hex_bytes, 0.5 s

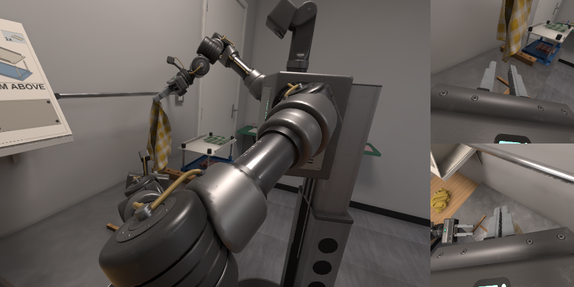R -220 75 826, -74 61 -28, -35 0 93, 2. L -193 302 635, -24 19 95, 97 14 22, 24. Base. Camera 487, 2 28 96, 100 -7 0

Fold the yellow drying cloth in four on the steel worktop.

800800800800800800F8A81A80584E78198E68FC78800800800
